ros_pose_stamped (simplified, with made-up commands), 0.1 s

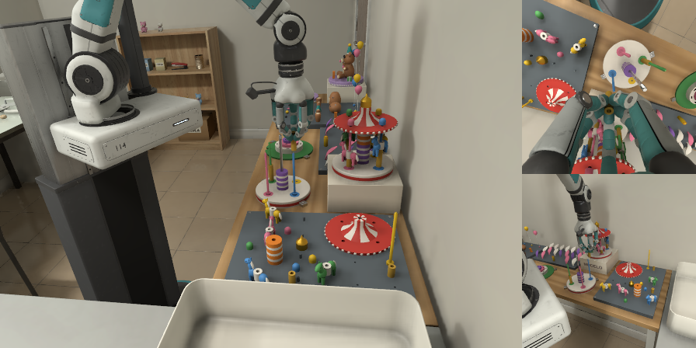R 425 276 188, 1 0 -100, 10 99 0, 8, tips 0 -13 146, 12 -4 147, 7 9 147, -7 9 147, -11 -3 147. Base. Camera 908 -453 533, -56 68 -46, 79 61 -7
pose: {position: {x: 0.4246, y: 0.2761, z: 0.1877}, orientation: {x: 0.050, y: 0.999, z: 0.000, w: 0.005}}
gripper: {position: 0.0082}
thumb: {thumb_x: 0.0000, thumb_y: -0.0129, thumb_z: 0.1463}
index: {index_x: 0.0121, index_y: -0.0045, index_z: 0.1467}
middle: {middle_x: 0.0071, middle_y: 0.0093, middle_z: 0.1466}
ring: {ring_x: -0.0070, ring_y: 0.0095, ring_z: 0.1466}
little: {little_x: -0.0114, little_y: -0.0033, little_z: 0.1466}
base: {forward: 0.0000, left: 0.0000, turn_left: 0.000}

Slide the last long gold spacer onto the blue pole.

pose: {position: {x: 0.4174, y: 0.2835, z: 0.1878}, orientation: {x: 0.034, y: 0.999, z: 0.003, w: 0.001}}
gripper: {position: 0.0000}
thumb: {thumb_x: 0.0000, thumb_y: -0.0054, thumb_z: 0.1417}
index: {index_x: -0.0002, index_y: 0.0005, index_z: 0.1392}
middle: {middle_x: -0.0005, middle_y: -0.0010, middle_z: 0.1396}
ring: {ring_x: 0.0004, ring_y: -0.0004, ring_z: 0.1394}
little: {little_x: 0.0010, little_y: 0.0004, little_z: 0.1395}
base: {forward: -0.0002, left: 0.0001, turn_left: 0.000}
